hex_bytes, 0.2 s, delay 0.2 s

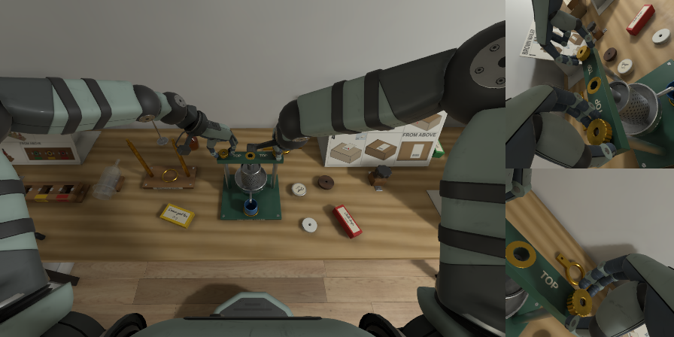R 73 480 408, 1 100 0, 4 0 100, 31, tips 10 16 104, 20 60 105, 6 60 105, -8 34 49. L -87 480 405, 0 100 0, -94 0 -33, 30, tips 14 -18 104, 21 -60 106, 6 -60 105, -8 -34 49. Base. Head 0 54. Camera 694, 0 81 59, 100 0 0

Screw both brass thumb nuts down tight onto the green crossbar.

7F97F77FD7FE7FB3C08E48008008008008008008007EE80E80080C8058098098017E67F646F8D88008008008008008008008008008007F480D800800800800800
